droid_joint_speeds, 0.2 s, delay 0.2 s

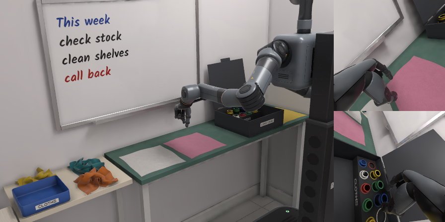R joints -6 17 -32 128 1 -71 -9, 470 -102 154, 23 -17 -96, 75 65 7, 19, tips 17 22 124, 26 71 125, 6 44 74, -13 40 66. L joints -33 57 13 122 59 -48 -2, 417 448 142, 2 -1 -100, -98 20 -2, 20, tips 17 -21 124, 26 -71 125, 6 -44 75, -13 -40 67. Torso joints 718. Base. Camera -890 1463 740, 78 -54 -30, -58 -81 -5

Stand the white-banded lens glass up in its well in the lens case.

[-0.19, 0.19, 0.40, 0.07, 0.21, 0.20, -0.06, 0.80, 0.000, 0.000, 0.000, 0.000, 0.000, 0.000, 0.000, 0.000, 0.000, 0.000, 0.000, 0.000, 0.00, 0.00, 0.00, 0.00, 0.00, 0.00, 0.00, 0.79, 0.000, 0.000, 0.000, 0.000, 0.000, 0.000, 0.000, 0.000, 0.000, 0.000, 0.000, 0.000, 0.000, 0.000, 0.000, 0.00]
